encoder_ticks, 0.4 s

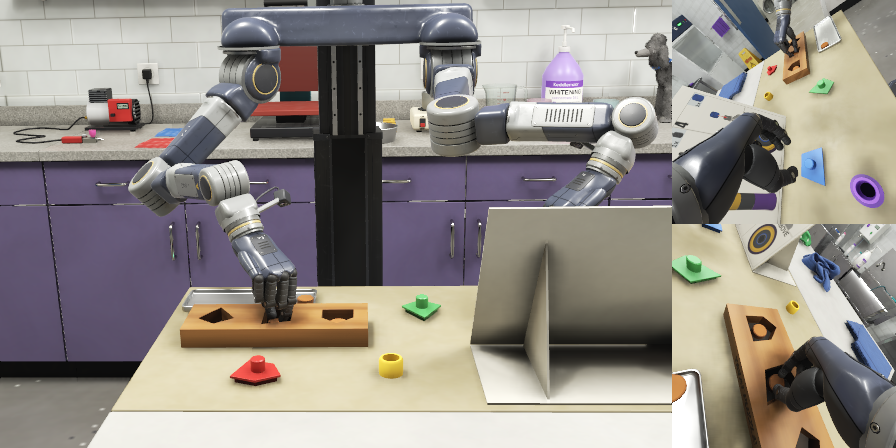R joints 49 49 -76 87 55 -62 -12, 541 -150 837, 0 0 -100, 77 64 0, 4, tips 15 32 124, 16 59 125, 7 45 63, -10 42 57, -22 42 52. L joints -4 78 82 65 -44 -114 -122, 535 324 927, 0 0 -100, -35 94 0, 33, tips 15 -23 124, 24 -71 125, 6 -71 125, -10 -40 66, -21 -39 60. Torso joints 566. Base. Camera 1757 -86 1324, -96 3 -27, 3 100 -2
2605,2607,1185,3040,2671,1338,1915,4,15,32,124,16,59,125,7,45,63,-10,42,57,-22,42,52,2000,2930,2975,2786,1547,748,662,33,15,-23,124,24,-71,125,6,-71,125,-10,-40,66,-21,-39,60,566,0,0,2048

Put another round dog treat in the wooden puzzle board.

2604,2625,1185,3051,2681,1328,1930,10,15,29,125,15,64,126,6,44,71,-10,41,65,-21,40,59,2000,2929,2976,2786,1547,749,662,34,15,-22,124,24,-72,125,6,-71,125,-10,-40,66,-21,-39,59,567,0,0,2048
